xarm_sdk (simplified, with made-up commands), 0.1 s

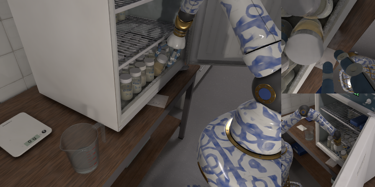R 119 -558 104, 16 -16 -97, -69 68 -23, 57, tips 0 -75 147, 13 13 155, -15 8 155. Camera 470 319 576, -18 -79 -59, -98 22 1
arm.set_servo_cartesian([119.4, -557.8, 104.4, -166.7, -0.2, -134.5])
arm.set_gripper_position(343)
arm.move_thumb(0.0, -74.9, 147.0)
arm.move_index(12.7, 12.7, 155.3)
arm.move_middle(-15.2, 8.1, 155.3)

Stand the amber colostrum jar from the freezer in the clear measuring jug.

arm.set_servo_cartesian([119.7, -557.8, 104.8, -167.3, 0.0, -134.5])
arm.set_gripper_position(367)
arm.move_thumb(0.0, -81.1, 145.8)
arm.move_index(11.9, 12.0, 155.1)
arm.move_middle(-14.6, 7.4, 155.1)
